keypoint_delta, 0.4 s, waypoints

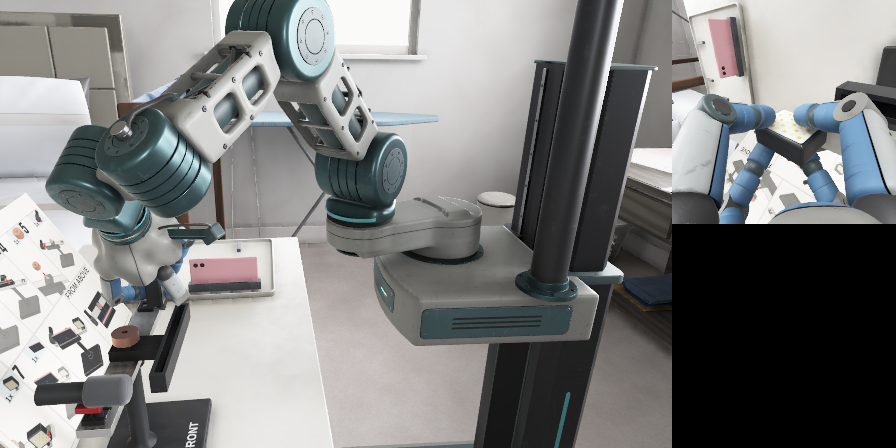R -251 327 635, -7 77 64, -66 44 -61, 30, tips 0 -24 157, 26 0 156, 0 25 157, -26 0 157. Base. Camera 533, 1 35 94, 100 -2 0

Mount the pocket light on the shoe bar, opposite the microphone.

R493500499491507492510494509t500510496i484500493m499484493r517500492 B500500500
